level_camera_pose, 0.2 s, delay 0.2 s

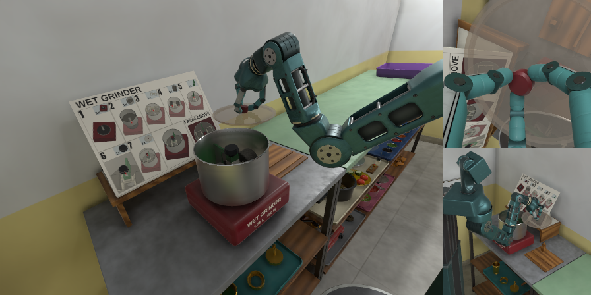R 44 234 682, -25 88 39, 38 46 -80, 22, tips 0 -15 151, 20 11 151, -18 10 152. Base. Camera 514, -6 49 87, 99 12 0
R511558421475588539538546420022t500500500i500500500m500500500 B500500500

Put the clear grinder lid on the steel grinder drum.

R502558396477588542538547421024t500528481i460480469m539477467
